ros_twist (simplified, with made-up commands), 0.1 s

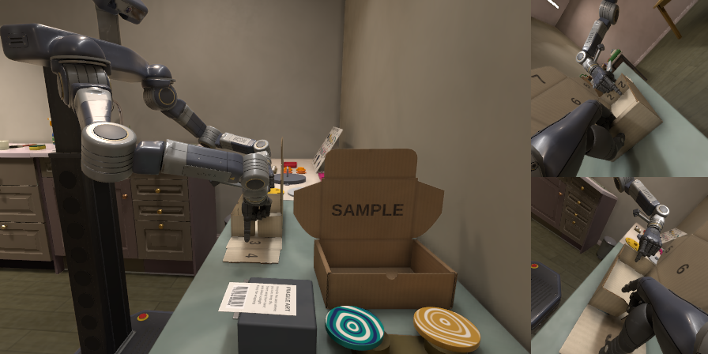R 481 -135 35, -9 11 -99, -1 99 11, 71, tips 15 -12 123, 16 106 124, 6 43 74, -10 41 67, -22 39 60. L 489 101 48, 16 -30 -94, 0 95 -30, 0, tips 14 -46 120, 16 -64 124, 6 -45 63, -11 -43 56, -22 -42 51. Base. Camera 614 -933 357, -11 97 -21, 99 11 -1

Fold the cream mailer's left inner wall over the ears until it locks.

right_twist: {linear: {x: 0.000, y: 0.000, z: 0.000}, angular: {x: 0.00, y: 0.00, z: 0.00}}
right_gripper: {position: 0.071}
right_thumb: {thumb_x: 0.000, thumb_y: 0.000, thumb_z: 0.000}
right_index: {index_x: 0.000, index_y: 0.000, index_z: 0.000}
right_middle: {middle_x: 0.000, middle_y: 0.000, middle_z: 0.000}
right_ring: {ring_x: 0.000, ring_y: 0.000, ring_z: 0.000}
right_little: {little_x: 0.000, little_y: 0.000, little_z: 0.000}
left_twist: {linear: {x: 0.001, y: -0.004, z: -0.002}, angular: {x: 0.45, y: 0.04, z: 0.05}}
left_gripper: {position: 0.000}
left_thumb: {thumb_x: -0.002, thumb_y: 0.017, thumb_z: 0.015}
left_index: {index_x: 0.003, index_y: -0.025, index_z: 0.011}
left_middle: {middle_x: 0.000, middle_y: 0.000, middle_z: 0.000}
left_ring: {ring_x: 0.000, ring_y: 0.000, ring_z: 0.000}
left_little: {little_x: 0.000, little_y: 0.000, little_z: 0.000}
cmd_vel: {linear: {x: 0.000, y: 0.000}, angular: {z: 0.00}}
